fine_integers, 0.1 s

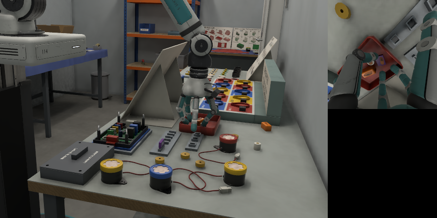R 609 124 837, 0 0 -100, -98 20 0, 44, tips 0 -30 146, 112 -37 129, 17 24 146, -18 25 147, -112 -36 130. Base. Camera 761 -900 1168, -24 93 -28, 97 26 4
60855,12407,83651,-19896,24301,51,4370,0,-2961,14637,11236,-3659,12948,1731,2406,14635,-1784,2451,14680,-11167,-3619,13033,0,0,0

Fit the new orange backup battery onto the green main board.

61245,12453,86174,-18354,25440,52,5020,0,-3411,14637,11194,-3637,12962,2031,2756,14635,-1983,2751,14680,-11321,-3683,12873,2,0,0
